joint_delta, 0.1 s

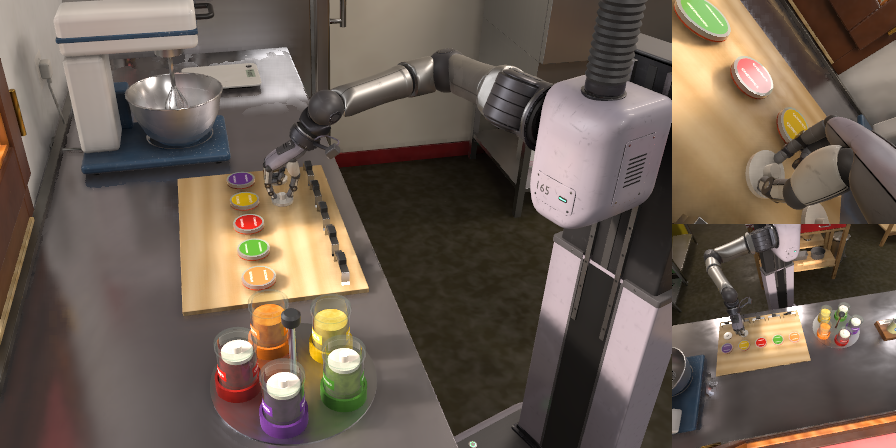R joints 113 110 62 112 -117 -54 30, 395 -463 901, 0 0 -100, 94 -34 0, 10, tips 13 23 105, 13 55 106, 6 37 62, -8 34 55. Torso joints 767. Base. Camera 964 690 1658, -44 -72 -55, -85 52 0

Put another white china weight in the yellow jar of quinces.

R500500500500500500500493t500505500i501494500m500500499r500500500 B500500500
